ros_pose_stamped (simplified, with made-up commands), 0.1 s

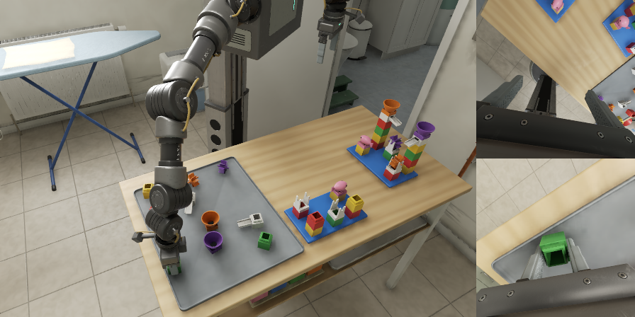R 214 -789 29, 0 0 -100, -66 75 0, 37. L 317 -12 412, 0 0 -100, 0 -100 0, 110. Base. Camera 656 -1144 953, -39 62 -68, 85 53 1
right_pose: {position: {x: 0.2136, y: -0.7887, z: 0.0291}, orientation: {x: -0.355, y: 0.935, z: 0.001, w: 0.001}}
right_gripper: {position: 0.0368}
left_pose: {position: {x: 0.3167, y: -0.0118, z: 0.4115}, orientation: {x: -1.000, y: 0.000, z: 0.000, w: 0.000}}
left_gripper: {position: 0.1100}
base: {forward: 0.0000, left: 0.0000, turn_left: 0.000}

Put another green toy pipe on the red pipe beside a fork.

right_pose: {position: {x: 0.2141, y: -0.7880, z: 0.0339}, orientation: {x: -0.355, y: 0.935, z: 0.001, w: 0.000}}
right_gripper: {position: 0.0285}
left_pose: {position: {x: 0.3168, y: -0.0116, z: 0.4115}, orientation: {x: -1.000, y: 0.000, z: 0.000, w: 0.000}}
